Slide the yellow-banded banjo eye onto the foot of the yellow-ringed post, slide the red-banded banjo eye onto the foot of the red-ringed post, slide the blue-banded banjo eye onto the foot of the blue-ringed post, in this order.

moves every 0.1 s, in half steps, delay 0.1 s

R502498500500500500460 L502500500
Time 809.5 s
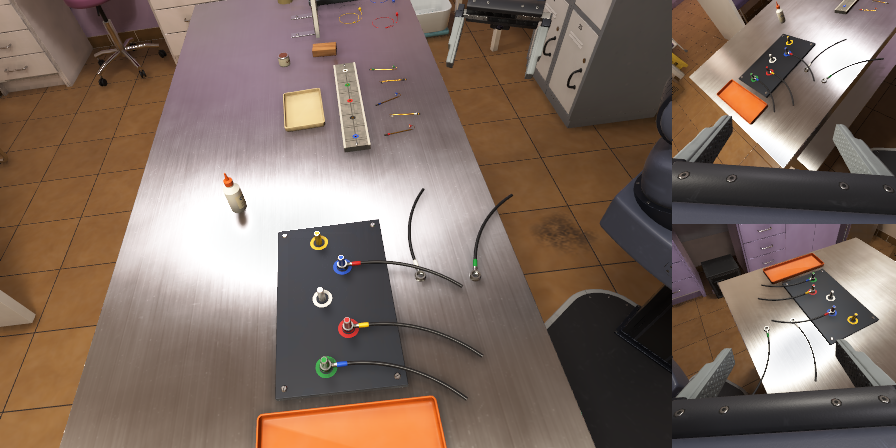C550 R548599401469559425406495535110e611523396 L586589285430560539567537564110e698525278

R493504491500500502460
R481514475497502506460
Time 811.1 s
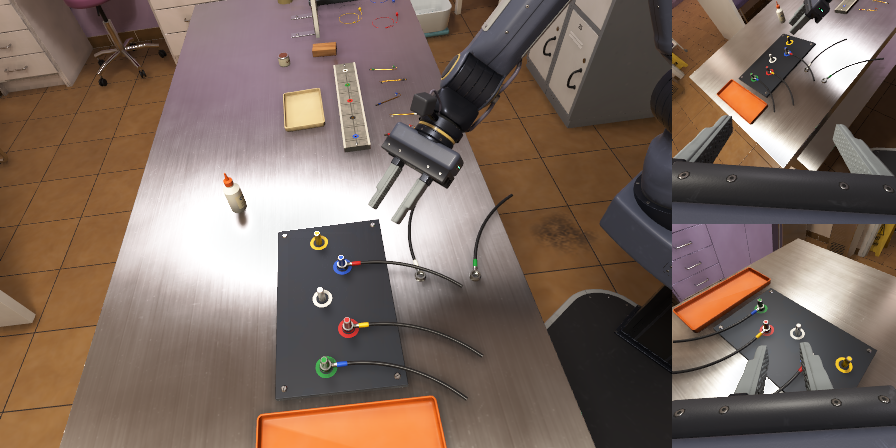C550 R500629351438558447430492571033e581534401 L586589285430560539567536564110e699525278

R451534441508532481500
R457534440509530479500
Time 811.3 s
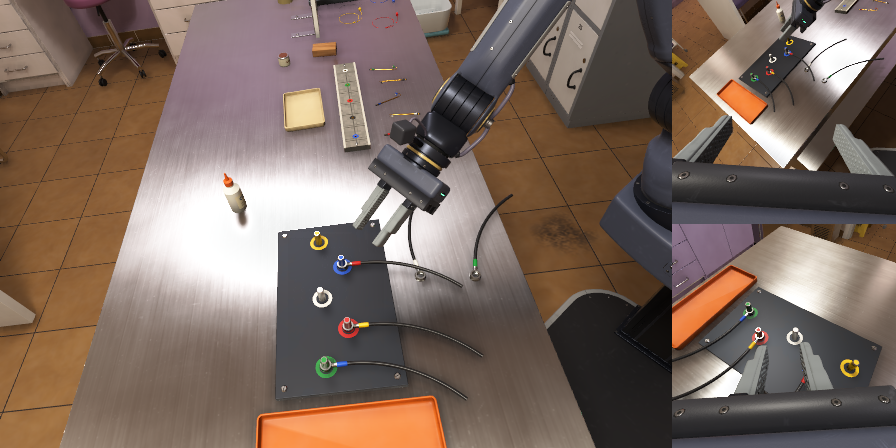C550 R494633345437564456439494579033e575536395 L586589285430560539567536564110e699525278

R463532439509528479500
R468530437509528477500
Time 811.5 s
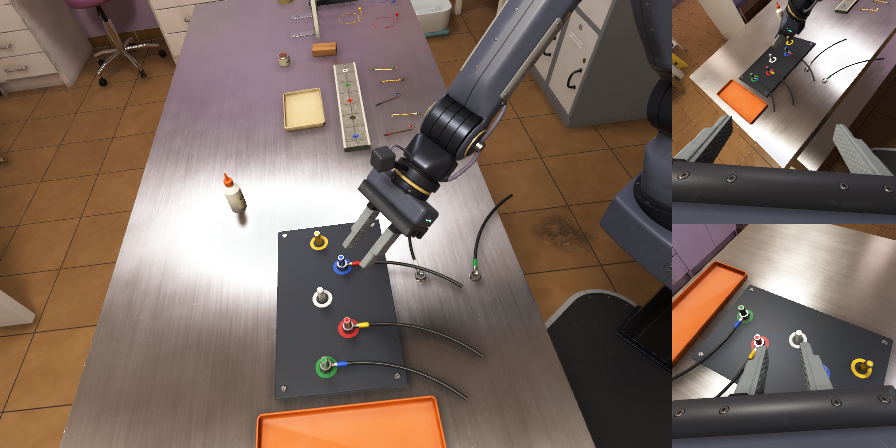C550 R490638338439570464447497584033e571537384 L586589285430560539567536564110e699525278

R475526442509528479500
R481528443507526479500e478524417
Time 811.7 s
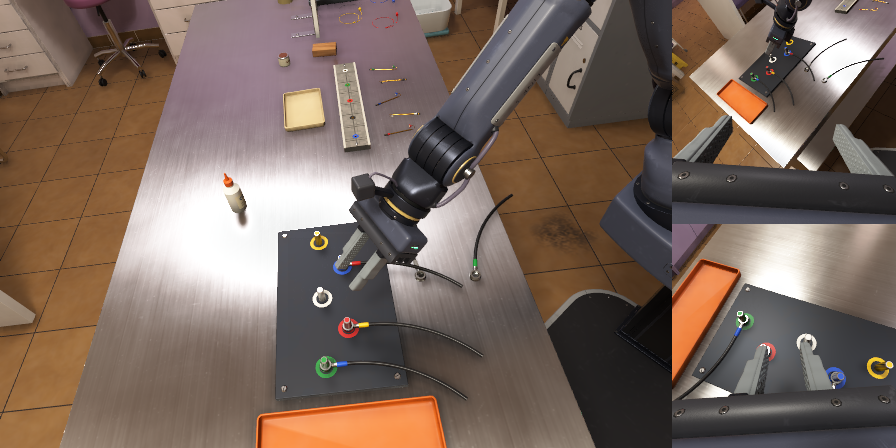C550 R487641331442577472455498589033e569539372 L586589285430560539567536564110e699525278

R488524454506520481500e476528455
R492520469504516484500e477526475
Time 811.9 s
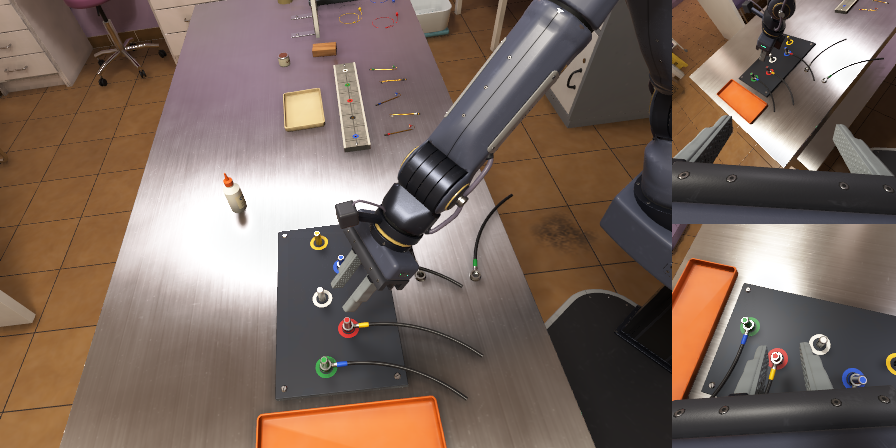C550 R485644326446582479462499593033e566542367 L586589285430560539567536565110e699525278

R497510479501510490500e483518488
R499504490e491508495
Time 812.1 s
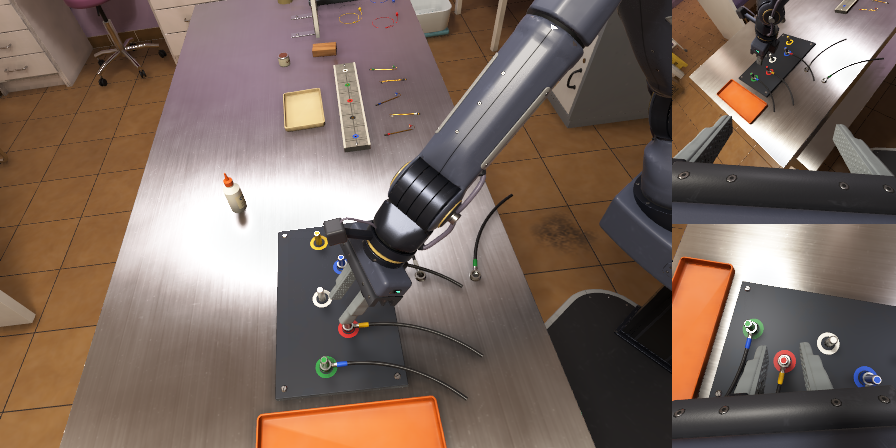C550 R484645323449584481466500594033e564544365 L586589285430560539567536564110e699525278

Re498502498
hold
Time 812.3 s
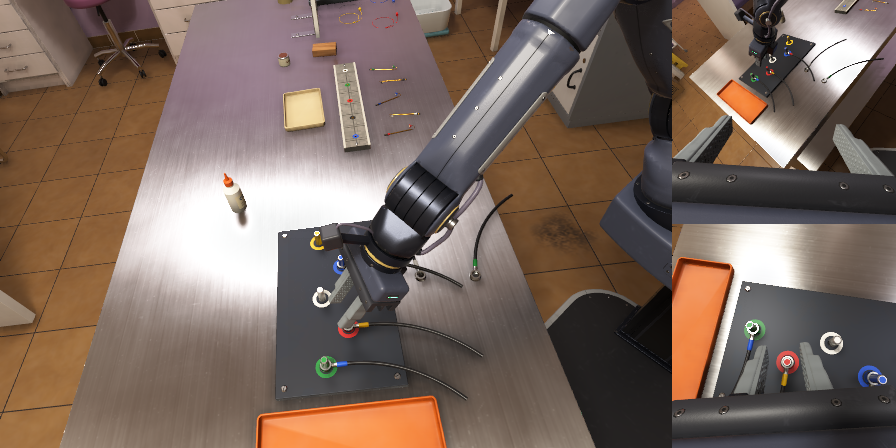C550 R484646323449584482467500594033e564544365 L586589285430560539567537564110e699525278

hold
R504514502
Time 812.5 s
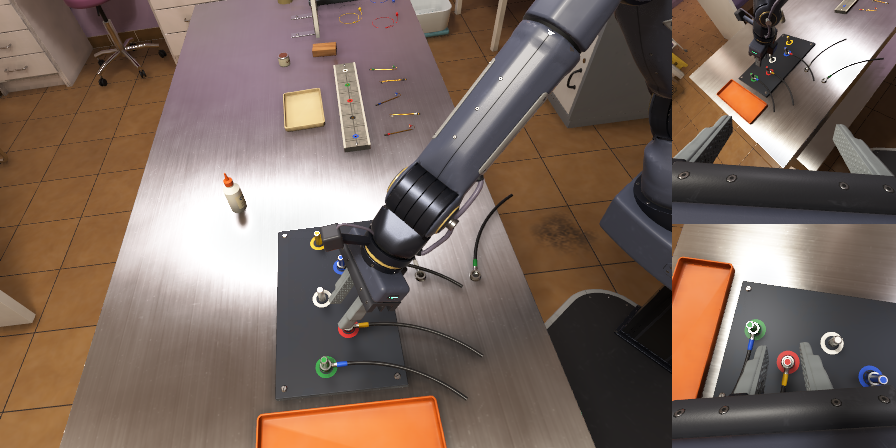C550 R484646323449584482467500594033e564544365 L586589285430560539567536564110e699525278

R505530505500498500500e486514496
R505540505e483520492
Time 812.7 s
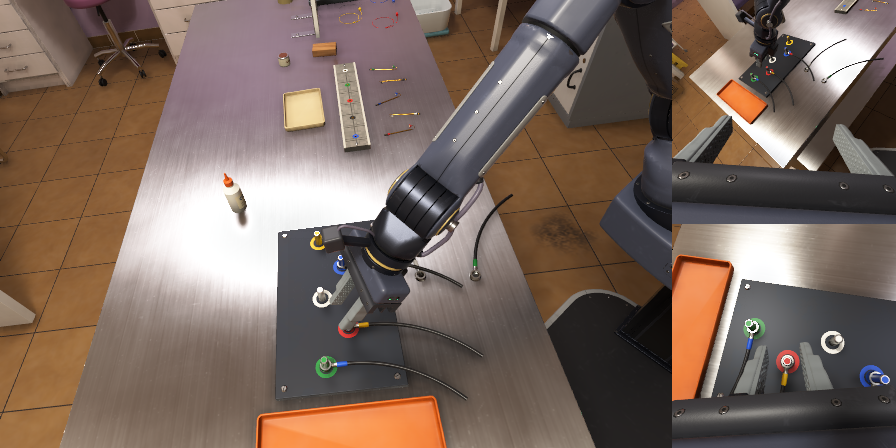C550 R485649323449584481466500594033e563546364 L586589285430560539567536564110e699525278

R504542502e484520484
R502538500e487520478
